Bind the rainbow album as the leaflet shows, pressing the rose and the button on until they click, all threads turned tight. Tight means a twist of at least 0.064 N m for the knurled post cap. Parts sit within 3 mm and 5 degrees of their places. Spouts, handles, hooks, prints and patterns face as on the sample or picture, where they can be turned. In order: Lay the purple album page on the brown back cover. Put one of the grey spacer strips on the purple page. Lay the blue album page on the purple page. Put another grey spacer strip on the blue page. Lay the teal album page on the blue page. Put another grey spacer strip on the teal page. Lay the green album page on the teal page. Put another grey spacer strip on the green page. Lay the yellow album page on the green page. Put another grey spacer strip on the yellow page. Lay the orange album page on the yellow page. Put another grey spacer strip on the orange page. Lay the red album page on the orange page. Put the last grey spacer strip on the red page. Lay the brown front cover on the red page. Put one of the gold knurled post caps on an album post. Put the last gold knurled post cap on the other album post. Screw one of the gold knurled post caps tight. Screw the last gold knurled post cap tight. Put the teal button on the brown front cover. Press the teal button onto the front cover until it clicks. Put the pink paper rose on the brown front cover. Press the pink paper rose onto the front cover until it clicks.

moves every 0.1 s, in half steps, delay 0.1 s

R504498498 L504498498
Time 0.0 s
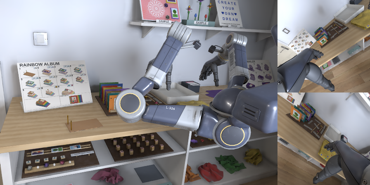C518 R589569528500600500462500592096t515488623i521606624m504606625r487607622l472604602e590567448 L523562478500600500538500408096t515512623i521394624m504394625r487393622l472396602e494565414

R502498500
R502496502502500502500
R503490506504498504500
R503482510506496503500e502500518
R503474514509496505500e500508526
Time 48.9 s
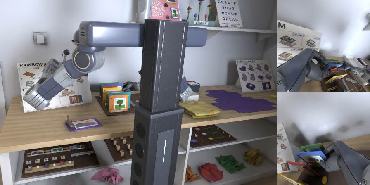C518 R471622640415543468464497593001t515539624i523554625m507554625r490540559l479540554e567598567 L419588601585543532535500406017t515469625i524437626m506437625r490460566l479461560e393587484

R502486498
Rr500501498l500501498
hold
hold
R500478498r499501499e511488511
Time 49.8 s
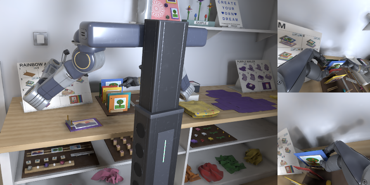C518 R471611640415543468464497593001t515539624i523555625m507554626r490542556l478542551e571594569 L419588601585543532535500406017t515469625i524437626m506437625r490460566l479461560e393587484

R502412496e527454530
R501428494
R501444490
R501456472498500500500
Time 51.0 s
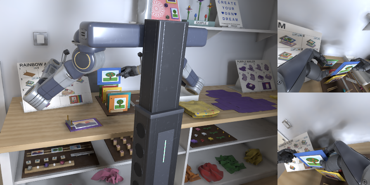C518 R466590618415542467464499593001t515539624i523555625m507554626r490542556l478542551e583586568 L419588600585543532535500406017t515469625i524437626m506437625r490460566l479461560e393587484

R470498485e488494519
R483498490
hold
hold
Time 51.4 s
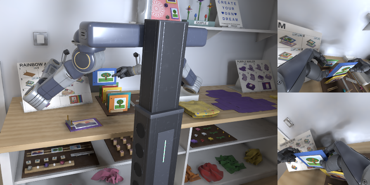C518 R461591616416542467463499593001t515539624i523555625m507554626r490542556l478542551e581586571 L419588601585543532535500406017t515469625i524437626m506437625r490460566l479461560e393587484

L520502498498496498500
L536508499496492496500
L540508502496492498500e502502496
L537506507498494500500e500498504
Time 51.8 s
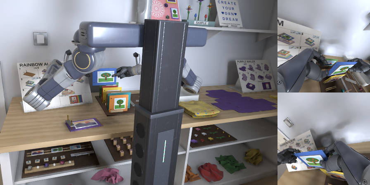C518 R461591616416542467463499593001t515539624i523555625m507554626r490542556l478542551e581586571 L424589601584542534539498408017t515469625i524437626m506437625r490460566l479461560e394588483

R500498498 L531506509e503500508
L527506508e503502510
L516502503
hold
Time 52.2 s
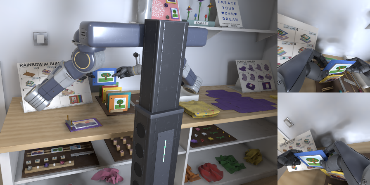C518 R461591616416542467463499593001t515539624i523555625m507554626r490542556l478542551e581586571 L430591603583543535540497409017t515469625i524437626m506437625r490460566l479461560e394589484

hold
hold
L500500498t500493500i500506500m500505500
hold
Lt500493500i500507500m500505500
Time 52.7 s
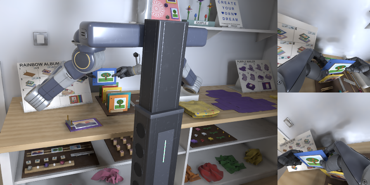C518 R461591616416542467463499593001t515539624i523555625m507554626r490542556l478542551e581586571 L430591603583542536541497409009t515465625i524441626m506441625r490460566l479461560e394589484

Lt500494500i500507500m500505500
Lt500494500i500507500m500505500
Lm500505500
Lt501497499m500500499
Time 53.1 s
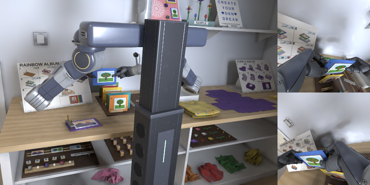C518 R461591616416542467463499593001t515539624i523555625m507554626r490542556l478542551e581586571 L430591603583542536541497409000t515461626i525447627m506446626r490460566l479461560e394589484

Lt501489496i498506497m500502498r500500498l500499499
Lt502482493i497509496m500505497r500500497l500500497
Lt502479491i497511495m500508496l501500497
Rt502519493r500501500 Lr500500497l501500497
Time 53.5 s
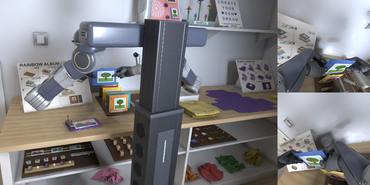C518 R461591616416542467463499593001t515539624i523554625m507554626r490542556l478542551e581586571 L430591603583542536541497409000t515458625i525447626m506446625r490460564l479461557e394589484

Lt502481492r500500497l501499497
Lr500500497
Rt501510497i499495498m499494498 Lr500500497l500500498
Rt500500499i500501500m500499500r500499500 Lr500500497l500500498
Rt500499500i500502500m500501500
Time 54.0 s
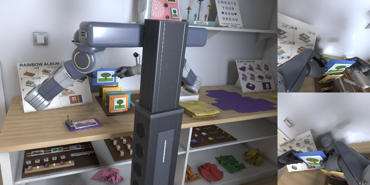C518 R461591616416542467463499593001t515538624i523554625m506555626r490543556l478542551e581586571 L430591603583543536541497409000t515459624i525447626m507446624r491460560l479460554e394589484

Rt500498499i500503500m500503499 Lr500499498l500499498
Rt500497499i500504500m500504499
Rt500493500i500508500m500510500r500499502l500499501
Rt500493500m500508500r500497503l501498505 Lr499499499l500499499
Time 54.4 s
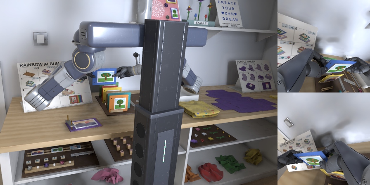C518 R461591616416542467463499593009t515534624i523558625m507558625r490542556l478542551e581586571 L430591603583543536541497409000t515459624i525448626m507446625r491459558l479459552e394589484

Rm500505500r500499506l500499503
Rt500499500i501502500l501498503
Rr500500503l501498503 Lt503481493i496511496r500499499
R506496499r500500502
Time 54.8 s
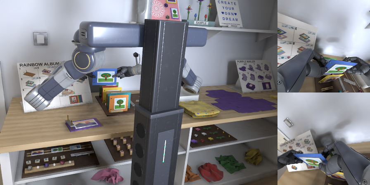C518 R461591616416542467463499593020t515529624i523564625m507565625r490540562l478539555e581586571 L430591603583543536541497409000t515459624i525448626m507446625r490459557l478459551e394589484

R518490504r500500502l500500502
R531484509r500500502l500500502
R543478514r500500502
R544476516r500500502l500500501
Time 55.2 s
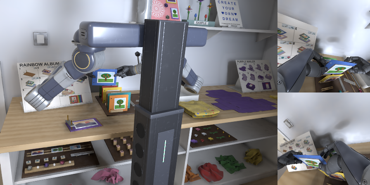C518 R466588618416542467464499593020t515529624i524564625m507565625r490540565l479538558e584585568 L430591603583543536541497409000t515459625i524448626m507446625r490458556l478459551e394589484

R537480513l500501501
R525488506 L500498498
R510494501
Lt504480492r500499499
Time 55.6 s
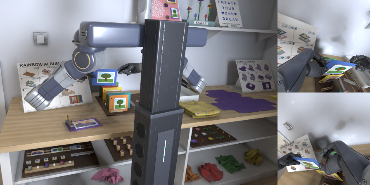C518 R473585620416542467463499593020t515529624i524564625m507565625r490540566l478539560e586584567 L430591603583543536541497409000t515459625i524448626m507446625r490458556l478459551e394589484

hold
R500498498
Rt501498501i500502501m500499500
Rt500490502i499512503m499492494
Rt500476502i497527502m498481477
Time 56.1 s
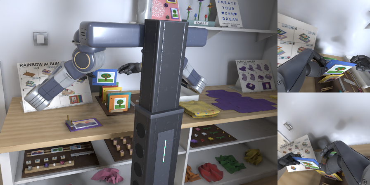C518 R473585620416542467463499593024t515526625i524568627m506562624r490540566l478539560e586584567 L430591603583543536541497409000t515459625i524448626m507446625r490457556l478459551e394589484

Rt500466500i494534499m499480461
Rt501469497i495528496m500489459
Rm500498475
Rt500492498i496506498m501499491
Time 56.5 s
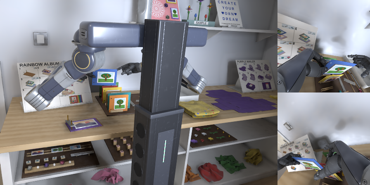C518 R473585620416542467463499593068t515491624i518604624m505543578r490540566l478539560e586584567 L430591603583543536541497409000t515459625i524448626m507446625r490457556l478459551e394589484

Rm501500496
hold
R508506497501504492500t500512501i499492501e512480505 L497500486494500497500
R524520496502508478500t500513501i500488501 L493500468485498491500
